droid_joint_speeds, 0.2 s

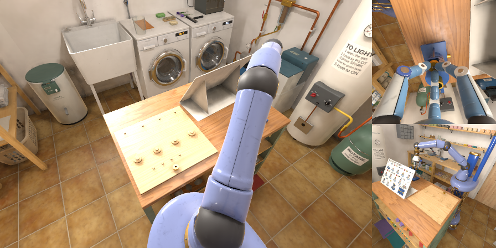R joints 48 50 -9 55 7 75 -18, 432 -476 183, 1 0 -100, 79 -61 1, 10, tips 0 -16 148, 10 5 145, -9 7 145. Torso joints 593. Base. Head -29 49. Camera 7 115 755, 58 -32 -75, -48 -88 0

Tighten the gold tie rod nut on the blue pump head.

[-0.19, 0.02, -0.39, 0.03, 0.32, 0.00, 1.93, 0.79, 0.000, 0.000, 0.000, 0.006, 0.002, 0.002, -0.010, 0.001, 0.001, 0.000, 0.000, 0.000, 0.00, 0.00, 0.00]
